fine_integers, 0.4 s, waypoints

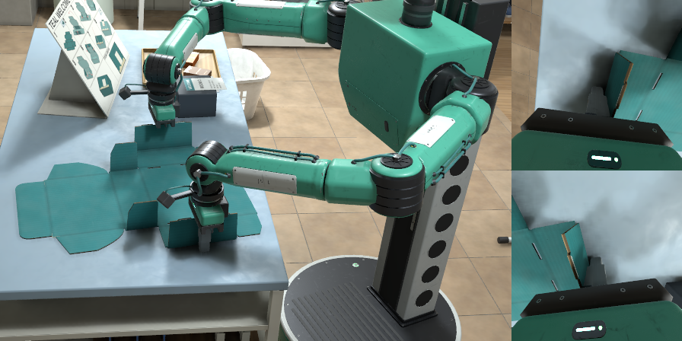R 609 -249 13, 0 1 -100, -15 -99 0, 0. L 678 185 13, 0 0 -100, -15 -99 0, 0. Camera 1211 1299 993, -42 -73 -54, -89 45 8
60948,-24868,1303,-31274,2381,62,0,67789,18468,1264,31310,-2422,-64,0

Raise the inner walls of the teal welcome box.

60974,-24123,1759,-31265,2373,13,0,67548,17702,1750,31299,-2439,-29,0
